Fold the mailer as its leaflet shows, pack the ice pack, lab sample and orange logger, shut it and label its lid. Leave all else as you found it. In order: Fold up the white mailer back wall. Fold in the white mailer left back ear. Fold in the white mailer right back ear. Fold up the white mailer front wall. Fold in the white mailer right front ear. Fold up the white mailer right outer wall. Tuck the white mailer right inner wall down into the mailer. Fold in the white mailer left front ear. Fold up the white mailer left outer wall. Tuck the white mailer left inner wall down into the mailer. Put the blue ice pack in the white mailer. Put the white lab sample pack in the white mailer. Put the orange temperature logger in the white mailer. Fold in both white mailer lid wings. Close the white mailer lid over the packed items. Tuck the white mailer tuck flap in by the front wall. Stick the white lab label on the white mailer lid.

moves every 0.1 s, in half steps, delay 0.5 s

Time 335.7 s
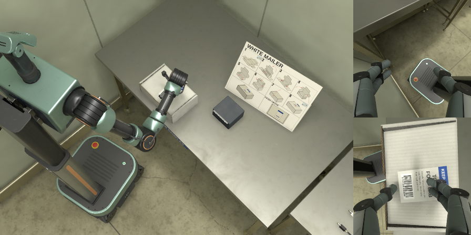C567 R470935469475595519574506567064t500460646i512538647m488544647e445896392 L349951474557582503505500400089t500554645i512448647m488447647e276882406

R477482478m500491500
R467486469m500500499
R464500464m500504500
R471514474m500505500
R485520486
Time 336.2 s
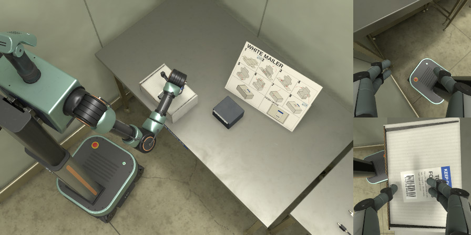C567 R469935468475595518574506567061t500461645i512538647m488540647e444896390 L349951474557582502505500400089t500554645i512448647m488447647e276882406

R495514497m500502500
R500502500
R505488505
R515474516
R536474536
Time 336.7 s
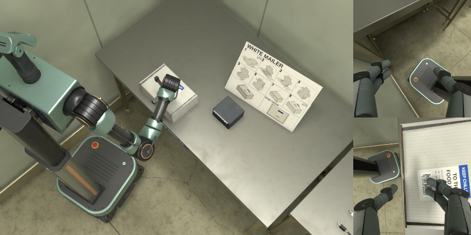C567 R461934461475595518574507567059t500461645i512538647m488536647e443896380 L349951474557582503505500400089t500554645i512448647m488447647e276882406

R555488551
R551500550
R538506538
R521514522
R509518506
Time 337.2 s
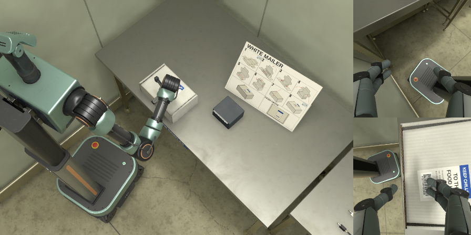C567 R462933462474595518574507567060t500461645i512538647m488538647e443896382 L349951474557582503505500400089t500554645i512448647m488447647e276882406

R502512500
hold
hold
Rm500502501
hold
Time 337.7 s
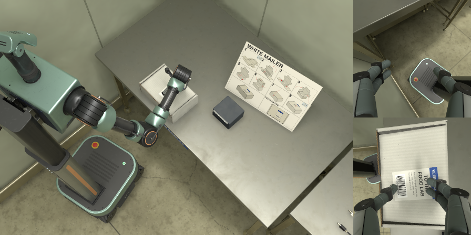C567 R474934472474595518574508567060t500461645i512538647m488538647e447895397 L349951474557582502505500400089t500554645i512448647m488447647e276882406

Rm500503501
R497498497t500496500i500504500m500508501
R499476498t500488500i500512500m500518500
R497448495500500500500t500486500i500514500m500523499
R478426480508500492500i500511500m500512499
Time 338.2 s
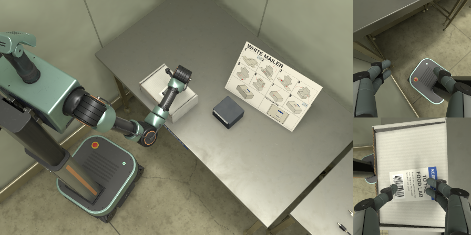C567 R475935473475595518574506567059t500461645i512538647m488536646e446895397 L349951474558582503505500400089t500554645i512448647m488447647e276882406

R458416461516500484500m500502500
R443418447520500478500
R440430444520500476500
R452454459516500484500
R474478481m500499500
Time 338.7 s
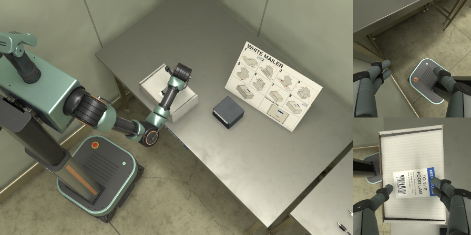C567 R474928472476595519574506567086t500449646i512549647m488554647e448894397 L349951474557582502505500400089t500554645i512448647m488447647e276882406

R490494498502500500500
hold
hold
hold
hold
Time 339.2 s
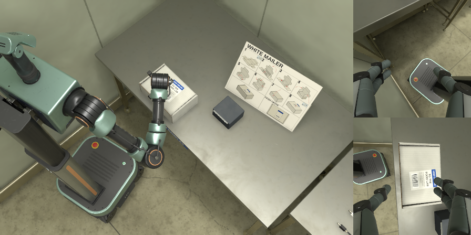C567 R462911460493594534573481566090t500446645i512553647m488554647e455883368 L349951473558582503505500400089t500554645i512448647m488447647e276882406

hold
hold
hold
hold
hold
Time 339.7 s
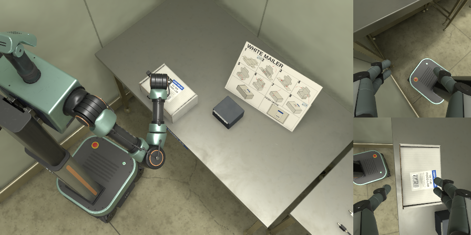C567 R461911461493594534573481566090t500446645i512553647m488553647e456881366 L349951474557582503505500400089t500554645i512448647m488447647e276882406

hold
hold
hold
hold
hold
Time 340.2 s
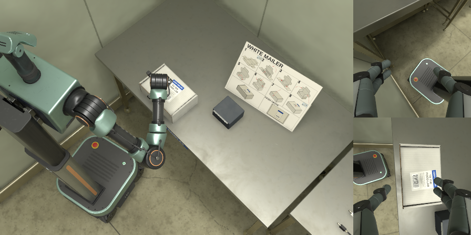C567 R461911461493594534573482566090t500446645i512553647m488553647e456881366 L349951474557582503505500400089t500554645i512448647m488447647e276882406

hold
hold
hold
hold
hold
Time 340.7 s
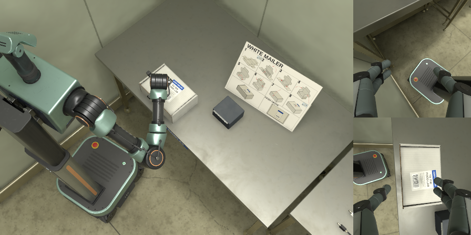C567 R461911461493594534573482566090t500446645i512553647m488553647e456881366 L349951474557582503505500400089t500554645i512448647m488447647e276882406

done
